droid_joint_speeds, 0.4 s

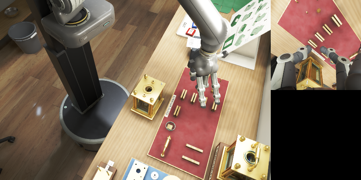R joints -14 41 4 93 -18 53 37, 627 170 139, 0 0 -100, 85 -52 0, 24, tips 0 -25 175, 30 125 157, 0 23 178, -30 123 159. Torso joints 872. Base. Camera 799 -410 885, -38 41 -83, 75 66 -1

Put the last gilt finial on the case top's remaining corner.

[0.04, 0.37, 0.28, -0.46, -0.35, 0.16, -1.11, 0.84, 0.000, 0.000, 0.000, 0.000, 0.000, 0.000, 0.000, 0.000, 0.000, 0.000, 0.000, 0.000, 0.000, 0.000, 0.000, 0.000]
